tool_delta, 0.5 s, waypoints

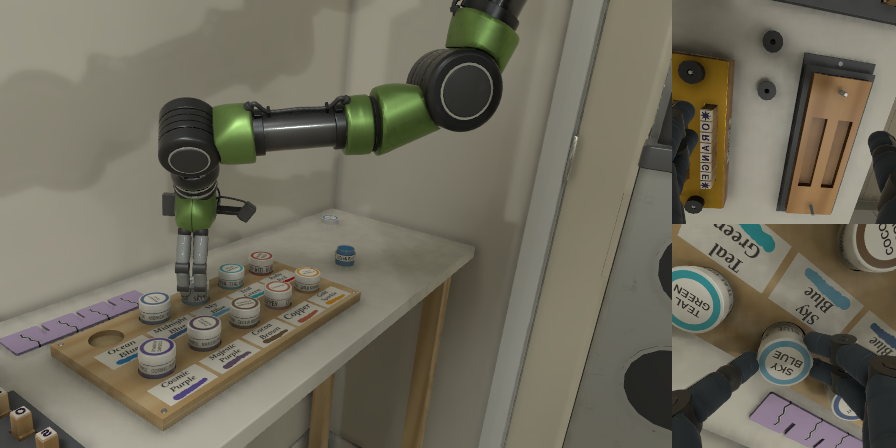R -183 331 686, 0 100 -2, 13 -2 -99, 33, tips 0 -26 144, 12 23 146, -12 24 146. L -460 260 159, 10 99 3, 86 -7 -50, 126, tips 0 75 145, 12 -74 147, -12 -74 147. Base. Camera 378, 3 31 95, 100 -8 0

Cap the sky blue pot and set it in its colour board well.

R501500502499500500501t500498500i500501500m500501500 L500500500 B500500500
